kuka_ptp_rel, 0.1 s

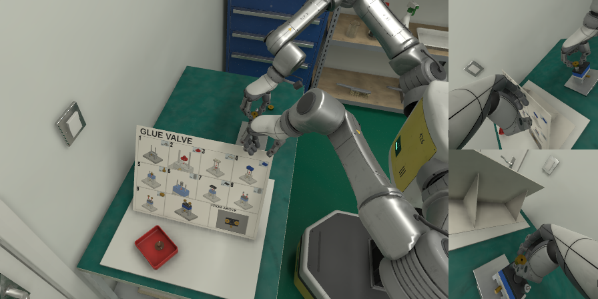R joints 113 63 -110 105 -90 37 -141, 608 -111 176, 0 0 -100, 87 50 0, 17, tips 16 35 134, 26 68 135, 7 67 135, -11 47 60. L joints 114 80 -88 134 85 -64 66, 551 171 318, 0 0 -100, -95 30 0, 24, tips 15 -30 134, 25 -71 135, 6 -71 135, -11 -72 131. Torso joints 643. Base. Camera 537 730 963, 13 -63 -77, -97 -23 2

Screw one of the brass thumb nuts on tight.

R: GRIP(2.3)
L: GRIP(24.1)
